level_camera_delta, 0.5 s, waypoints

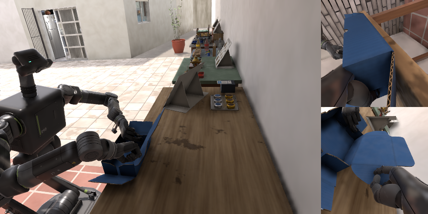R -140 520 613, 40 92 -2, 37 -15 92, 0, tips 33 78 94, 30 111 121, 6 40 64, -10 37 58, -22 37 55. L -164 615 946, 90 39 -19, 20 1 98, 0, tips 12 -40 124, 25 -51 126, 5 -51 124, -10 -43 56, -22 -42 51. Base. Camera 664, -3 42 91, 100 8 0

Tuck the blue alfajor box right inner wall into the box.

R407489466507495493500t500500500i498498501m500500501r500500500l500500500 L502515502501500498500t510459477i493521489m500515490r500500500l500500500 B500500500
